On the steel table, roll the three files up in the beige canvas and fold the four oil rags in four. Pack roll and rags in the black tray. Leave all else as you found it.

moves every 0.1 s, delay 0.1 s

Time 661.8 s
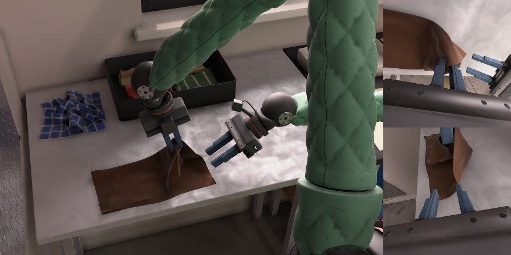C542 R512728473421556477472500596036e679712501 L490717471525597502593476528011e561574437

R501499499
hold
L502498498499497500500
L503499497499494499500
L505499497498490499500
L506499497498487498500
L506499497498486498500
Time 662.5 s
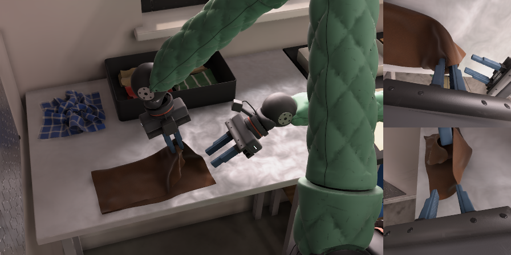C542 R512728472421556477472500596036e679712501 L491717471526597502589475539011e563575439

L506499496497487498500
L506499496497487499500
L506500496498486499500
L506500496498486498500
L506499496497486498500
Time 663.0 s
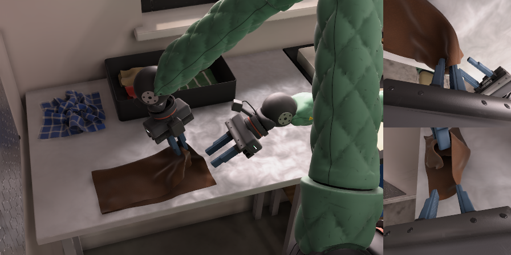C542 R512728473421556477472500596036e679712501 L494718469528596505575475561011e567577441

L505499497497486498500
L506499497498487499500
L505499497498488499500
L505499497498490499500
L504499497499492499500
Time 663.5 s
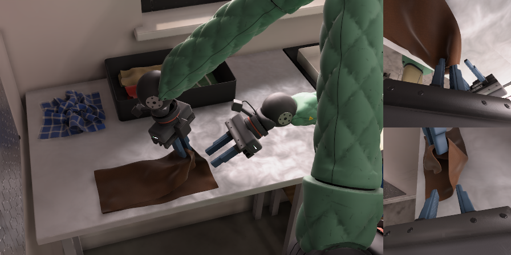C542 R512728472421556477472500596036e679712501 L496718468529595507557476579011e571579443

L503499498499494499500
hold
hold
hold
hold
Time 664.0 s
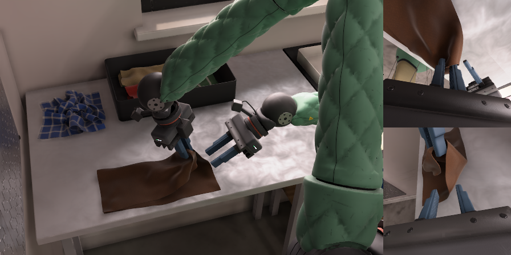C542 R512728472421556477472500596036e679712501 L497718468530595508552477582011e572579443

hold
R500497496500500500495
R499497493
R498496490500500499500
R497495488501500498500
R496495487e491493501
R494496487501500499500
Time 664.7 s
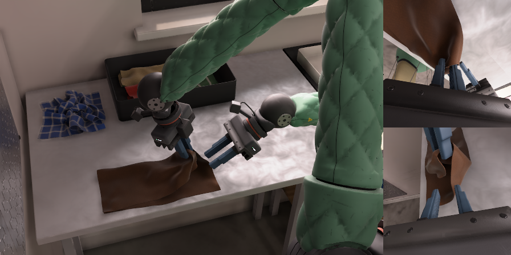C542 R510727469422558477472500596031e676709501 L497718468530595508552477582011e572579443

R492497490
R490499493
R489501495
R489501495
R490501495
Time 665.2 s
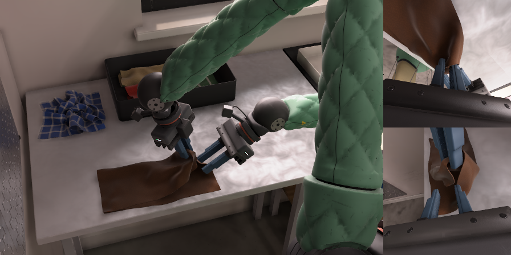C542 R505727465422558477472500596031e669708501 L497718468530595508552477582011e572579443

R491501496
R494500497500500500500
R496499497
hold
hold
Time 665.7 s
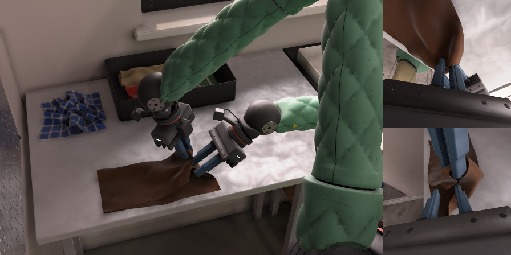C542 R501728463422559477472500596031e666709501 L497718468530595508552477582011e572579443

hold
hold
R500499502500500500513
R500499504
hold
hold
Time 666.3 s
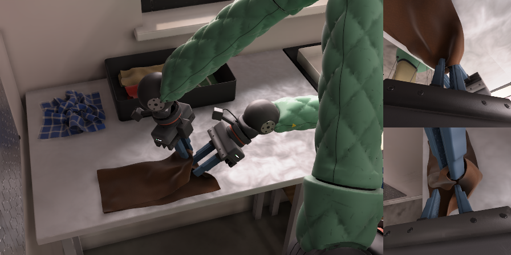C542 R500728465422559477472500596044e666709501 L497718468530595508552477582011e572579443

R499499498
R498499498
R498500498
R498500498
hold
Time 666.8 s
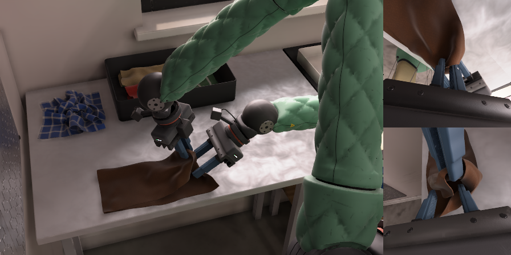C542 R499729464422559477472500596044e664709500 L497718467530595508552477582011e572579443

hold
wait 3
R501499499500500500490
R501499499500500500490
R501498499500500500490
R501498498500500500490
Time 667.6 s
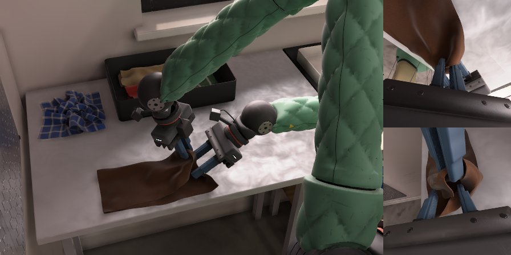C542 R499729464422559477472500596034e664709500 L497718468530595508552477582011e572579443

R501498498500500500490
R501499499500500500490
R501498499501500500490
R501498499501500500490
R501498499500500500493
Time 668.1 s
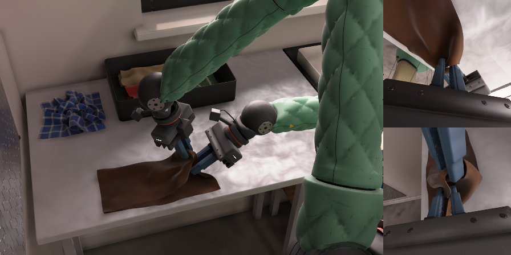C542 R499729464422559477472500596011e664709500 L497718468530595508552477582011e572579443

R501499499500500500495
hold
hold
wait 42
R502499498 L501502500502501497500e484502504
R503499497 L502506502503503494500
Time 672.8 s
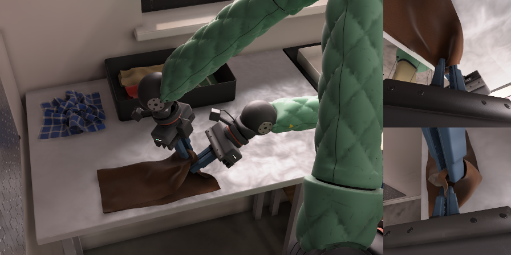C542 R499729464423559477472500596002e664709500 L497718468530595508552476582011e570579443

R505501496 L501510504505504492500
R507503496 L502513505505505492500
R507505496 L504514505505506493500e473512515
R507505496 L505514504505505495500e487519523
R506504497 L506515504504505497500e490520523
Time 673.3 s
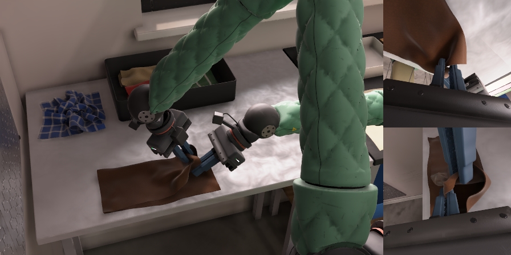C542 R501731463423559477472500596002e667711500 L498726470544589512555463575011e556582447

R504502497 L506515503504505498500e492521523
R503501497 L504513503504504498500e495521522
R502501497 L503511502503504498500e496520520
R502500497 L502508502502503499500e494515514
L502506501502502499500e493510510
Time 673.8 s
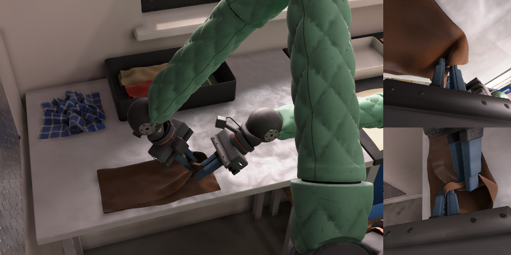C542 R503734462423559477472500596003e667712500 L500733472549586514559456568011e554588454

hold
R502497497
hold
hold
L501498499500500500500
hold
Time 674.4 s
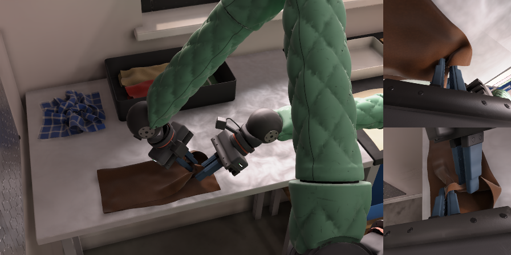C542 R503734462423559477472500596004e668712500 L501734472550585514559454567011e553589455

hold
hold
L501499500500500501511
hold
hold
hold
